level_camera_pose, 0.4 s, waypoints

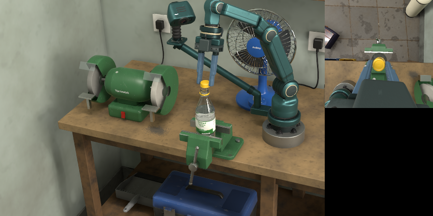R 81 786 1513, -15 95 -27, -87 0 50, 31. Camera 1888, -3 50 87, 100 7 0
R520696628485595473413500550031

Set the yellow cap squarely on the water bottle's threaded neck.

R520696628484595473413500549021
